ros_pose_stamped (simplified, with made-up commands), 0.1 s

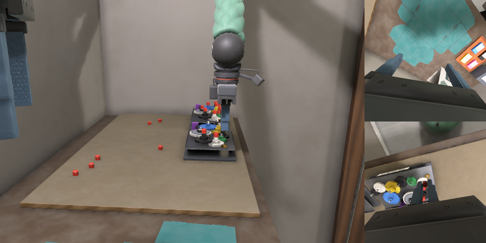R 286 -471 908, 1 0 -100, 42 91 0, 13. L 739 -12 1093, 0 0 -100, 0 100 0, 110. Base. Camera 693 297 1153, -33 -91 -26, -94 34 0
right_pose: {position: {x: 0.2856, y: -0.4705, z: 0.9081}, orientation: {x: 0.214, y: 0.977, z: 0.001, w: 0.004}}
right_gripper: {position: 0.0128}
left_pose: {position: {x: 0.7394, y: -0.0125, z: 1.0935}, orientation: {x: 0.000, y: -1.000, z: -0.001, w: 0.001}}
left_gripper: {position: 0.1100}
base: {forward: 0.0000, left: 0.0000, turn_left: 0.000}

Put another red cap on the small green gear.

right_pose: {position: {x: 0.2753, y: -0.5053, z: 0.9038}, orientation: {x: 0.214, y: 0.977, z: 0.000, w: 0.004}}
right_gripper: {position: 0.0000}
left_pose: {position: {x: 0.7392, y: -0.0128, z: 1.0937}, orientation: {x: 0.000, y: -1.000, z: -0.002, w: 0.001}}
base: {forward: -0.0001, left: -0.0001, turn_left: 0.000}
